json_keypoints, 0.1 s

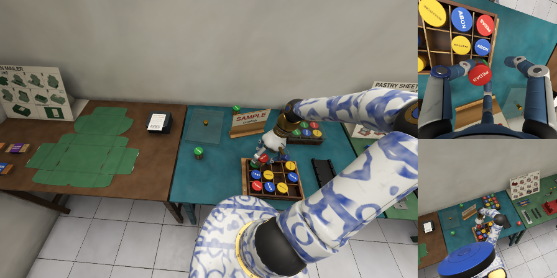R 392 -36 150, -19 24 -95, 35 92 16, 55, tips 0 -33 147, 37 22 147, -26 16 147. Base. Camera 13 157 795, 58 5 -81, 8 -100 0
{"arm": {"points": [414.7, -65.0, 263.9, 378.3, -70.4, 143.7, 404.9, -1.2, 156.0], "thumb": [0.0, -33.2, 146.8], "index": [37.4, 21.7, 146.5], "middle": [-25.8, 15.8, 147.2]}, "base": [0.0, 0.0, 0.000]}

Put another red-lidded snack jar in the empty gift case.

{"arm": {"points": [422.9, -94.2, 260.7, 388.1, -96.5, 142.0, 405.6, -39.2, 151.3], "thumb": [0.0, -25.5, 144.9], "index": [37.8, 21.7, 146.5], "middle": [-19.6, 6.4, 144.3]}, "base": [0.1, 0.2, 0.000]}
